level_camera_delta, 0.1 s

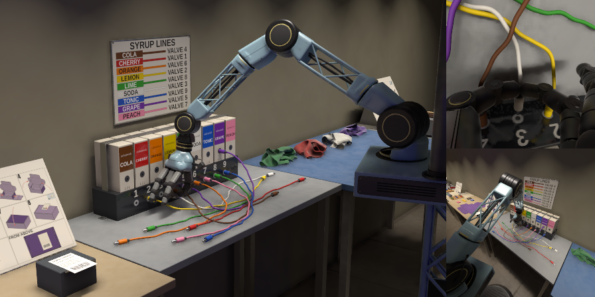R -173 732 2201, -16 98 -14, -61 -21 -77, 0, tips 0 -13 158, 30 95 176, 0 9 161, -30 95 176. Base. Camera 781, 0 24 97, 100 0 0

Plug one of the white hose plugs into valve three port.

R489498509497499497501t500505497i500500500m500491495r500500500
